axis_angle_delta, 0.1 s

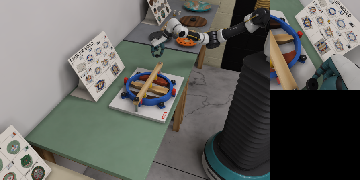R 527 -497 152, 0 1 -100, 94 -33 0, 13, tips 15 26 124, 15 64 125, 6 45 63, -10 42 56, -22 42 51. Base. Camera 1298 706 970, -35 -70 -61, -89 46 -1

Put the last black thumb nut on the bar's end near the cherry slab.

position: -0.1 0.4 0.0; gripper: 0.0; thumb: 0.1 1.4 -0.3; index: 0.2 -1.3 -0.4; middle: 0.0 0.0 0.0; ring: 0.0 0.0 0.0; little: 0.0 0.0 0.0
base: 0.0 0.0 0.0
